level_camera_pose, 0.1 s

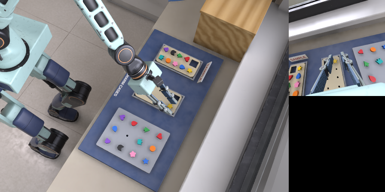R 107 1022 432, 56 78 -27, -44 0 -90, 32. Camera 1098, 2 91 41, 100 -2 0
R527755358556578473456500410032

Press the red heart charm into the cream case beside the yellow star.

R522753351559578481469500405032
